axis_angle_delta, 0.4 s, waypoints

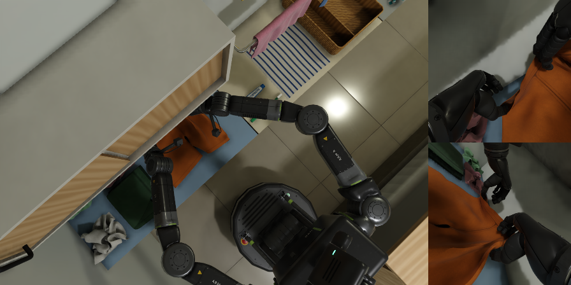R 759 -42 81, 42 7 -91, 54 78 31, 50, tips 15 14 124, 21 79 125, 4 79 125, -12 79 122, -27 80 109. L 789 115 75, 32 -8 -95, -94 7 -32, 36, tips 15 -21 124, 21 -73 125, 4 -73 125, -13 -73 121, -28 -75 110. Base. Camera 476 50 1179, 8 -9 -99, -71 -70 0

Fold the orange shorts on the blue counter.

right position: -4.1 -1.0 2.7; rotation: 0.84 0.53 -0.13 4.0; gripper: 3.5; thumb: 0.1 0.7 0.0; index: 0.0 -0.5 0.0; middle: 0.0 -0.4 0.0; ring: 0.0 -0.5 0.0; little: 0.0 -0.4 0.0
left position: -2.3 0.4 3.1; rotation: 0.19 -0.44 -0.88 12.9; gripper: 4.1; thumb: 0.0 0.2 0.0; index: 0.0 -0.2 0.0; middle: 0.0 -0.2 0.0; ring: 0.0 -0.2 0.0; little: 0.0 -0.2 0.0
base: 0.0 0.0 0.0
